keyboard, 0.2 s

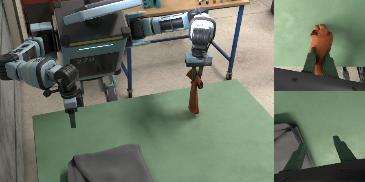R -264 927 1075, 2 100 -9, -24 9 97, 61. L 270 879 1313, 1 100 0, -100 1 -6, 15. Base. Camera 1091, 0 59 81, 100 0 0

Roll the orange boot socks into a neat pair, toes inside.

L> a4 f4 x5
